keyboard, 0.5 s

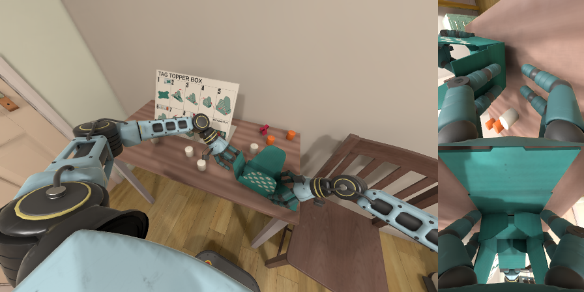R 228 536 257, -57 75 34, -52 0 -86, 82, tips 19 -49 131, 19 49 131, -19 52 130, -19 -52 130. L 59 515 359, 62 69 -37, -59 72 36, 27, tips 19 22 131, 19 -22 131, -19 -22 131, -19 22 131. Base. Head 27 48. Camera 567, 0 74 67, 100 0 0

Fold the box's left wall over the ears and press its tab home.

R> a1 f1 k1 middle 0 -3 1 ring 0 3 1 L> l1 x1
